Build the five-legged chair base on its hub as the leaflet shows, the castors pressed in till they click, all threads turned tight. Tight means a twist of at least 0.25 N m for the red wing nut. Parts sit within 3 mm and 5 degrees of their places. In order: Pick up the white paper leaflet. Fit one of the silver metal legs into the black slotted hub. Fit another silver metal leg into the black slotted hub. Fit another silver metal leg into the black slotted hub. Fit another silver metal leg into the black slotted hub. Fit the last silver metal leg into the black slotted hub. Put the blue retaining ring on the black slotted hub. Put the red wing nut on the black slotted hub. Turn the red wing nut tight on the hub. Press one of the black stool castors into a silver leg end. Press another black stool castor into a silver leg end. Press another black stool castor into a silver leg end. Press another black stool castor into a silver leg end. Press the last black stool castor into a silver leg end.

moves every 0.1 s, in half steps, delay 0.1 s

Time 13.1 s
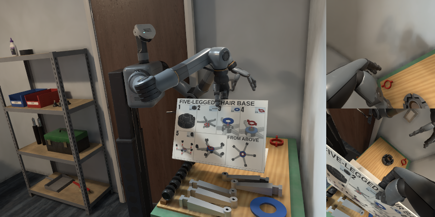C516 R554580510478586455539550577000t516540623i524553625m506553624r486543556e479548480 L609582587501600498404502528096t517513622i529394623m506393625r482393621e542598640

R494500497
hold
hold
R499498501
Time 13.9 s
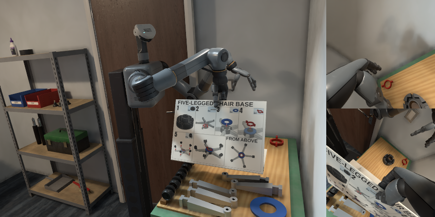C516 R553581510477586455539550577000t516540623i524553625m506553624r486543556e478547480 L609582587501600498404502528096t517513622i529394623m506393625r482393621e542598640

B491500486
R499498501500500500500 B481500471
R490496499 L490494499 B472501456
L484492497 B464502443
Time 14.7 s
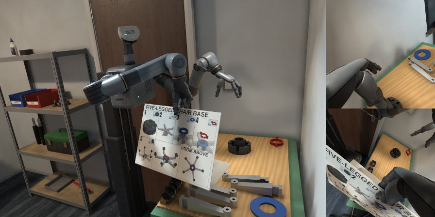C516 R496581496466587463559550564000t517540623i524553625m506553624r486543556e415547489 L571581554501600498416502554096t517513622i529394623m506393625r482393621e522598624

B454503432
L501500503 B458503438
B464502448
B473502461
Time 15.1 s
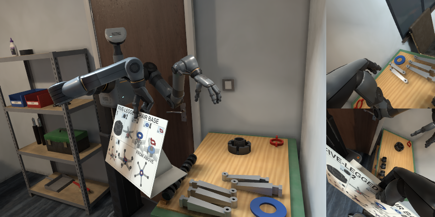C516 R455580497460587471570550551000t517540623i524553625m506553624r486543556e375547506 L540581539501600498428502569096t517513622i529394623m506393625r482393621e506598617

L508502502 B482501476
R515500500 L512504501 B492501490
L514506502 B504501493
B517500482
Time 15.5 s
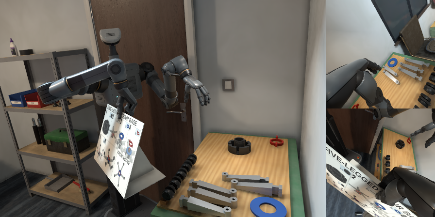C516 R446580499458587472572550547000t517540623i524553625m506553624r486543556e367547510 L533581537501600498431502572096t517513622i529394623m506393625r482393621e502598616

L506504493 B530500462
B541498445
R494502489 B550497435
L496502489 B555496430
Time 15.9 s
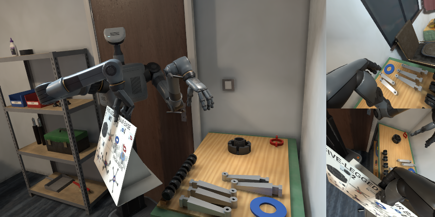C516 R439580483454586478578550537000t517540623i524553625m506553624r486543556e361547505 L531581509500600498442502581096t517513622i529394623m506393625r482393621e510598592

B556496431
L500500502 B554496433
B549497441
B541498452
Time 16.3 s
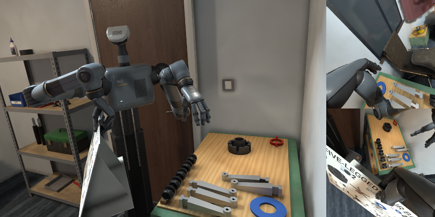C516 R424581461451586488584550521000t517540623i524553625m506553624r486543556e352547500 L519582469499600498459501591096t517513622i529394623m506393625r482393621e515598555

B530498465
R499496508 L499496508 B517499480
R501494510 L502494512
R504492513 L505494515
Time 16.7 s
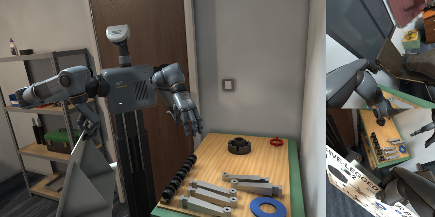C516 R417581454451587492585550515000t517540623i524553625m506553624r486543556e348547499 L512582454500600499466501594096t517513622i529394623m506393625r482393621e515598542

hold
L503498504
hold
hold
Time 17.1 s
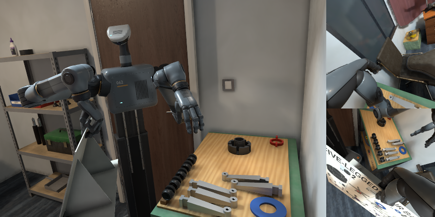C516 R418580456450586491585550515000t517540623i524553625m506553624r486543556e349547498 L513581457499600498465502594096t517513622i529394623m506393625r482393621e515598543

hold
hold
Ri498475486m500484490
hold
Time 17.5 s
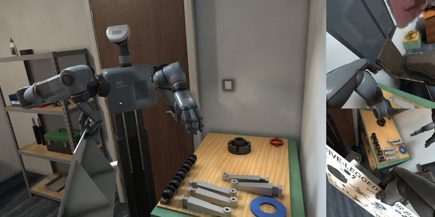C516 R418580456451586491585550515000t517540623i524553625m506553624r486543556e349547498 L513581457499600498465502594096t517513622i529394623m506393625r482393621e515598542

E505500
E523499
E551499
E583498
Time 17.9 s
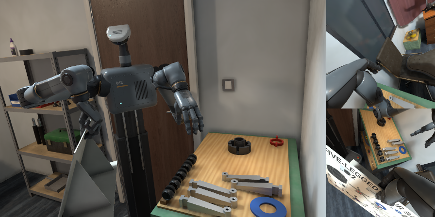C516 R418581455451586491585550515000t517540623i524553625m506553624r486543556e349547498 L513582456499600498465501594096t517513622i529394623m506393625r482393621e515598542

E613497
E636496
E650496
E655495
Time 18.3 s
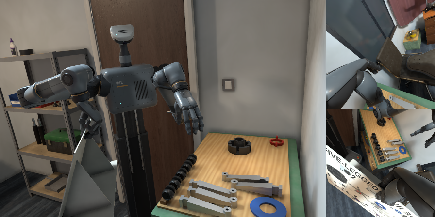C516 R418581456450586491585550515000t517540623i524553625m506553624r486543556e349547498 L513581457499600498465502594096t517513622i529394623m506393625r482393621e515598542

E650496
E635496
E611497
E580498
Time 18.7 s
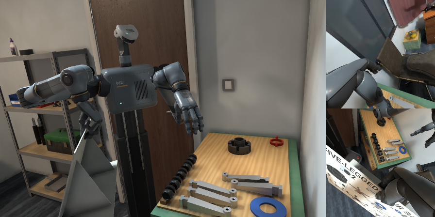C516 R418581455450586491585550515000t517540623i524553625m506553624r486543556e349547498 L513582457499600498465502594096t517513622i529394623m506393625r482393621e515598542

E546499
hold
hold
hold
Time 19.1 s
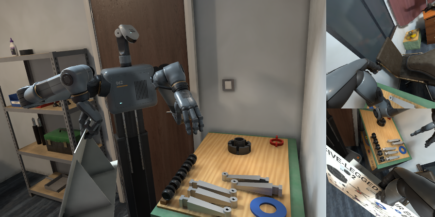C516 R418581455451586491585550515000t517540623i524553625m506553624r486543556e349547498 L513582457499600498465502594096t517513622i529394623m506393625r482393621e515598542

hold
hold
hold
hold
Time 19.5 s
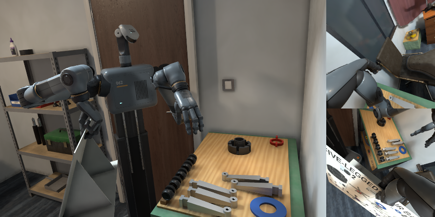C516 R418581455451586491585550515000t517540623i524553625m506553624r486543556e349547498 L513582457499600498465502594096t517513622i529394623m506393625r482393621e515598542

Lr500502501
Lr502525501
Lr505554485
Lr504559459
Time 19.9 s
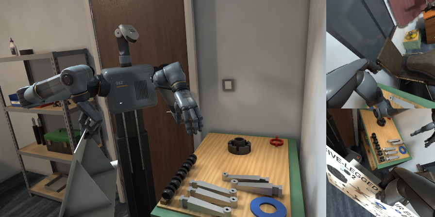C516 R418581455451586491585550515000t517540623i524553625m506553624r486543556e349547498 L513582457499600498465502594096t517513622i529394623m506393625r485422620e515598542

Rt509541475m500485491 Lr502538447
hold
hold
Lr500500496
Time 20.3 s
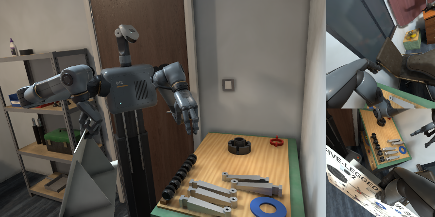C516 R418581455451586491585550515000t517540623i524553625m506553624r486543556e349547498 L513582457499600498465502594096t517513622i529394623m506393625r487460568e515598542

L501504502500502500500t500497501i500503501m500503500
L503522501500506500500t500492502i499508501m500509500e518510515
L507544502500512500500t500488502i499511501m500512500e538516529
L512566504500520500500t500490501i499512500m500512500e552522545
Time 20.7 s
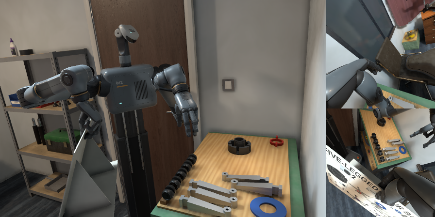C516 R418581455451587491585550515000t517540623i524553625m506553624r486543556e349547498 L513586457500600498470501595087t517505624i528403625m506401625r487460567e519600546

L515584505500526500500t500489500i499511500m500512500e542530553
L515598505500530500500t500491500i499511500m500512500e524536557
L514604504500530500500t500490500i499511500m500512500
L514606504500532500500t500490500i500504500m500505500
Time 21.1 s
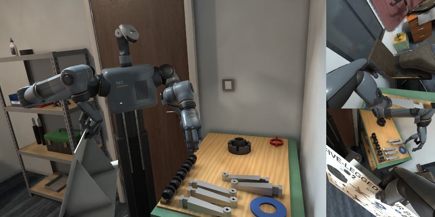C516 R418580456451586491585550515000t517540623i524553625m506553624r486543556e349547498 L517607457500600499491501600060t517493624i527417625m506417625r487460567e525607557

L515606505500532500500t500496500
L515606505500530500500t500487498i499508499m500508498r500500498
L517606505500530500500t500500499i500503500m500503500r500500499
L515606505500532500500t500493499i500504500m500504500
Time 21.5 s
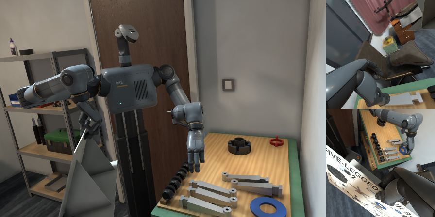C516 R418581455451586491585550515000t517540623i524553625m506553624r486543556e349547498 L520630458500600500515500599043t517482623i526423624m506423624r487460566e528611566

L514604504500532500500t500503500i500498500m500498501
L511598502500528500500
L512590504500524500500
L510572505498520501500m500499500
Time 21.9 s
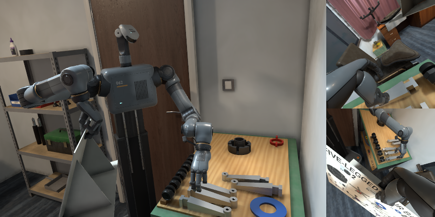C516 R418581455451586491585550515000t517540623i524553625m506553624r486543556e349547498 L522652458500600501536499593047t517485623i526421624m506422625r487460566e529611569

L507554502498514501500
L503538501500508500500
L501522502500504500500
L501508502
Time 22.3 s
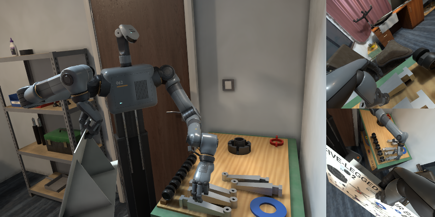C516 R418581455450586491585550515000t517540623i524553625m506553624r486543556e349547498 L523661459500600500543500590048t517485623i526421624m506421625r487460566e529611568

hold
hold
hold
L500500500
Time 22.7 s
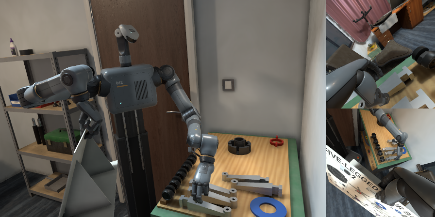C516 R418581455450586491585550515000t517540623i524553625m506553624r486543556e349547498 L524662459500600500543500590048t517485623i526421624m506421625r487460566e529611568

hold
hold
L502500499500502500500
L502508495499504498500
L504520492499504498500
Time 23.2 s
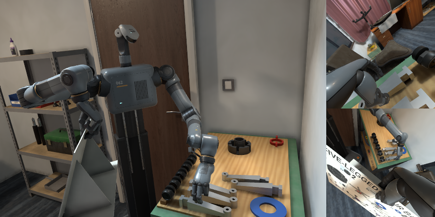C516 R418581456451586491585550515000t517540623i524553625m506553624r486543556e349547498 L524662458500600500544500590048t517485623i526421624m506421625r487460566e529611567

L501536496
L500546500
L500540500
L500526500
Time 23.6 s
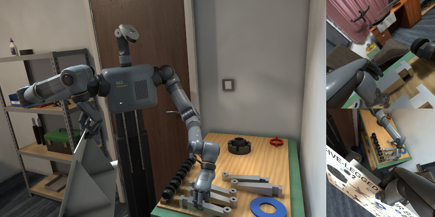C516 R418581455451586491585550515000t517540623i524553625m506553624r486543556e349547498 L524671457500600500545500589048t517485623i526421624m506421625r487460566e528611565

Ri498474485m500485492 L501512502
hold
hold
hold
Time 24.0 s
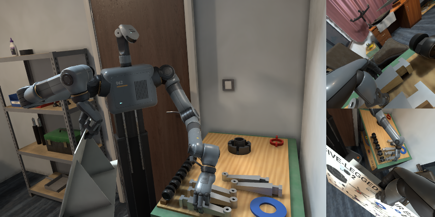C516 R418581455451586491585550515000t517540623i524553625m506553624r486543556e349547498 L524672457500600500545500589048t517485623i526421624m506421625r487460566e527611565

hold
Lt500497500i500503500m500503500
Lt500492500i499508500m500508500
Lt500488500i499511500m500512500
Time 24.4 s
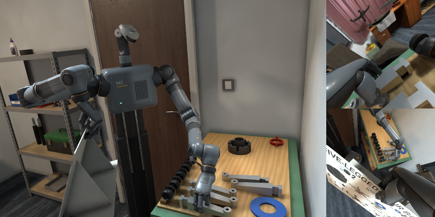C516 R418581455451586491585550515000t517540623i524553625m506553624r486543556e349547498 L524672457500600500545500589042t517482623i526424624m506424625r487460566e527611565

Lt500489500i499511500m500512500
Lt500495501i500501500m500501500
Lt501492498i500503499m500503498r500500499
Lt502480495i499508498m500508496r500500497
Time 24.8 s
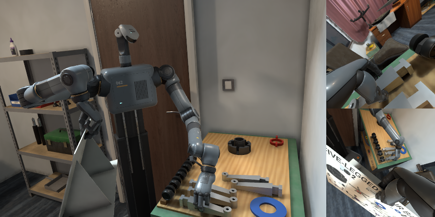C516 R418581456451586491585550515000t517540623i524553625m506553624r486543556e349547498 L524672457500600500545500589032t517477624i526428625m506429625r487460566e527611565

Lt503474491i499514496m500514494
L498496501m500513495r500500497
L500476500t502473491i499517496m500516495r500500497
L501450502500502500500r500500497
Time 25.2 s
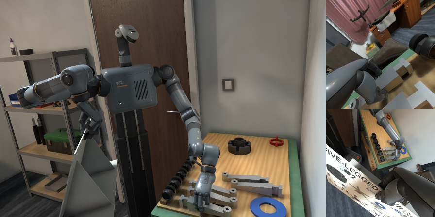C516 R418581455450586491585550515000t517540623i524553625m506553624r486543556e349547498 L524671457500600500545500589030t517476623i526429625m506430624r487460562e528611566

L509426514500506500500i499516496m500515495r500500497
L519416531500514500500
L540436560500528500500t504472491r500499497
L558466588500540500500
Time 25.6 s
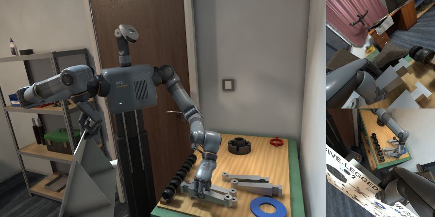C516 R418581455451587491585550515000t517540623i524553625m506553624r486543556e349547498 L528656464501600500555500583030t516476623i526430625m506430625r487460559e535609572

L567488602501544502500
L568498603501546502500r500499499
L566502604500548500500
L566500604500548500500
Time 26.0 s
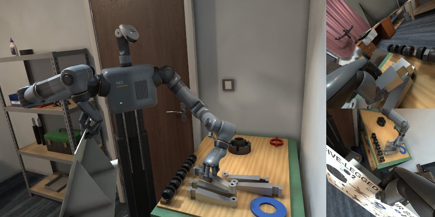C516 R418581456450586491585550515000t517540623i524553625m506553624r486543556e349547498 L543655486501600499580500560030t517476623i526430625m506431625r487458557e546606585

L567500606501548502500
L568502605501548502500
L568504605502546499500
L568502605502546499500
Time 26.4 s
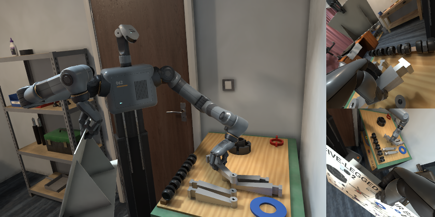C516 R418581455451586491585550515000t517540623i524553625m506553624r486543556e349547498 L557655509501600499596500529030t517476623i526430625m506431625r487458557e552600596

L567502606501548502500
L568502605501548502500
L568502605502548499500
L566502604502546499500e524458534
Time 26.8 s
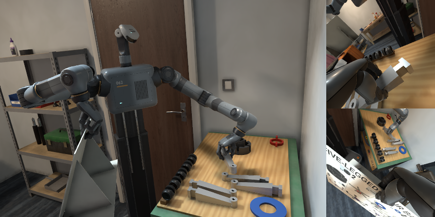C516 R418581455451586491585550515000t517540623i524553625m506553624r486543556e349547498 L572656531500600499600500493030t517476623i526430625m506431625r487458557e557594603

L562502599500544500500e530446532
L558504592500540500500e528446526
L547504575502534499500e517462519
L536504555502526499500
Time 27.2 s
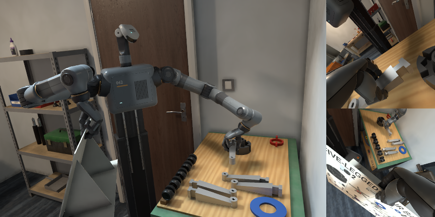C516 R418581456450586491585550515000t517540623i524553625m506553624r486543556e349547498 L584657550499600499593500464030t517476623i526430625m506431625r487458557e562584610

L524508538502516499500
L514510523500510500500
L506506511
hold
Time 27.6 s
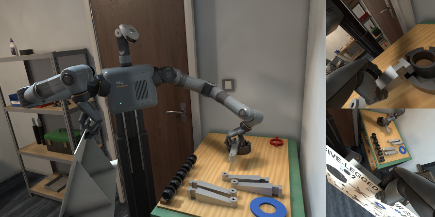C516 R418581455450586491585550515000t517540623i524553625m506553624r486543556e349547498 L588659556499600499590500456030t517476623i526430625m506431625r487458557e563583611

hold
hold
hold
L505502507500502500500
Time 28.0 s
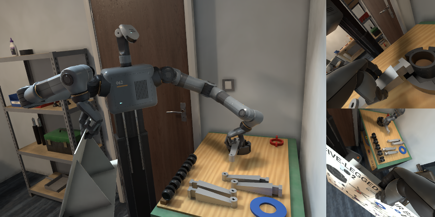C516 R418581456450586491585550515000t517540623i524553625m506553624r486543556e349547498 L588659556499600499590500456030t517476623i526430625m506431625r487458557e562583611

L510508511497504499500
L507512508497504499500
L501512504
L500516500
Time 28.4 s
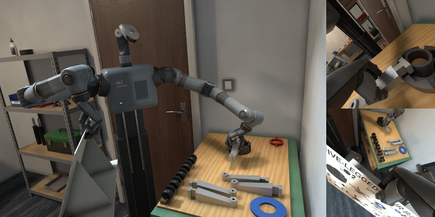C516 R418580456450586491585550515000t517540623i524553625m506553624r486543556e349547498 L589662557500600498589500454030t517476623i526430625m506431625r487458557e562584611

L500524500
L500530500
L500532500498500501500
L498530501
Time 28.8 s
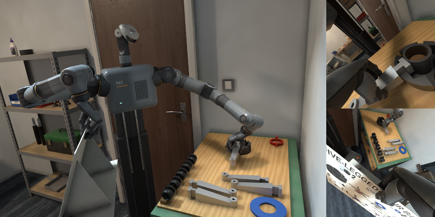C516 R418581455450586491585550515000t517540623i524553625m506553624r486543556e349547498 L589668557499600498589500454030t517476623i526430625m506431625r487458557e561587608

L499526503498500501500
L499518503
L500510500498500501500
L500504500
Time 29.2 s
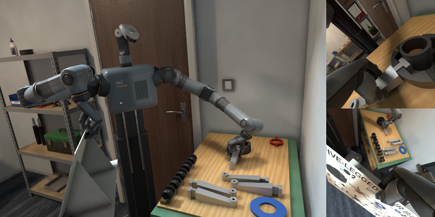C516 R418581456450586491585550515000t517540623i524553625m506553624r486543556e349547498 L589673557499600497589500454030t517476623i526430625m506431625r487458557e560589606

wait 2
Lt503478494i499511497m500511496r500499500
L501498502t501493499i500504499m500504499
Lt500501500i500499500m500499500r500501500
L500494500t500501500i500499500m500499500r500501500
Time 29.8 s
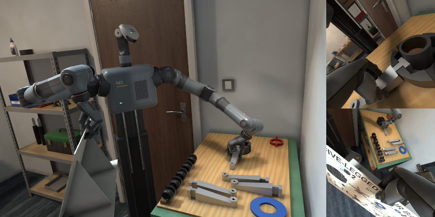C516 R418581455450586491585550515000t517540623i524553625m506553624r486543556e349547498 L589673557498600497589500454032t517478624i526429625m506430625r486458557e560589606

L497476497500498500500t500501500i500498500m500498500
L492456490500494500500t500501500i500498500m500498500
L479448469500482500500t500505500i500495500m500495500r500500502
L464448445500470500500t500508500i501493500m500493500r500501505
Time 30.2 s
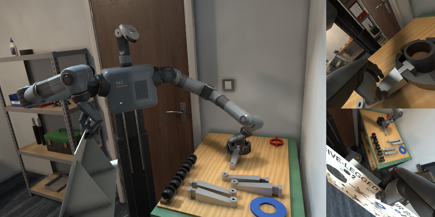C516 R418581456450586491585550515000t517540623i524553625m506553624r486543556e349547498 L587665554499600497592500460038t517480624i526426625m506427625r487458557e561586609

L453462425500460500500t500506500i500495500r500502506
L444478412501452502500r500501506
L440492407501450502500r500500505
L440498407500450500500
